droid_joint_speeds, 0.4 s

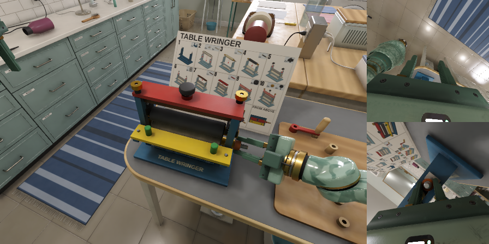R joints 72 63 -92 121 -16 -7 31, 497 -112 99, 53 79 -30, -63 13 -76, 27. L joints 141 64 -117 83 -121 127 -117, 496 463 287, 0 1 -100, 100 5 0, 54. Torso joints 261. Base. Head 7 45. Camera 179 9 498, 70 8 -71, 12 -99 0

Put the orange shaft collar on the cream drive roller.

[0.00, 0.01, 0.00, 0.00, 0.00, 0.01, 0.00, 0.60, 0.00, 0.00, 0.00, 0.00, 0.00, 0.00, 0.00, 0.51, 0.000, 0.000, 0.000, 0.000, 0.00, 0.00]
